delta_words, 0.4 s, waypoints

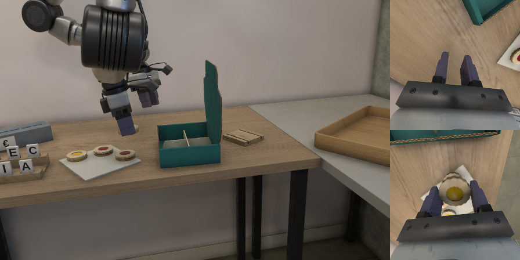R -201 278 883, 17 98 4, 24 0 -97, 55. L -165 267 1111, 18 97 -14, -61 0 -79, 26. Base. Camera 1181, -1 32 95, 100 4 0

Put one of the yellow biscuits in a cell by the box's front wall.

R right 117 down 16 away 99 cw 6 close 1 L right 0 B500500500
